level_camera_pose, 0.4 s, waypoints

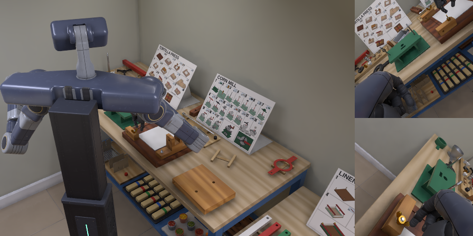R -188 1059 1542, 0 100 1, -67 0 74, 13, tips 15 26 125, 15 65 126, 6 44 74, -10 40 66, -21 39 59. L -634 965 1528, 0 100 0, -79 0 -62, 9, tips 18 -30 107, 18 -64 108, 7 -44 74, -10 -40 66, -21 -39 60. Base. Camera 1172, 1 54 84, 100 -1 0
R453765636500600501433500574013t500500500i500500500m500500500r500500500l500500500 L342741632500600500421500438009t500500500i500500500m500500500r500500500l500500500 B500500500

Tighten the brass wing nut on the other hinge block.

R452765636500600500414500551000t502522493i504478492m500500496r500501497l500500498 Lt500500501
